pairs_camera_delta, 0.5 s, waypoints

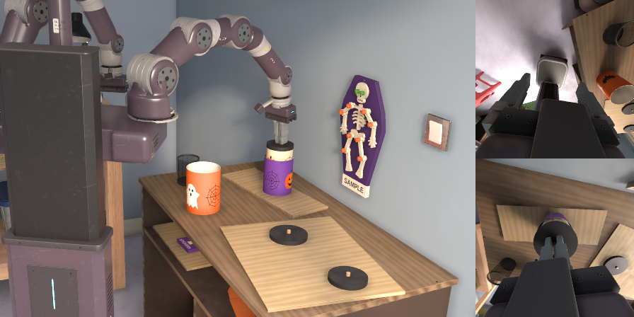R 145 -64 2061, 5 91 42, 73 25 -64, 9. L -400 -147 1995, -3 94 33, 99 6 -8, 94. Base. Camera 807, 3 -94 -33

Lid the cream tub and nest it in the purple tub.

R: position x=-2 y=+43 z=+15 rotation rx=+0.1 ry=+0.0 rz=-0.1 grip=-9 | L: position x=+0 y=+0 z=+0 | base forward=+0 left=+0 turn_left=+0.0
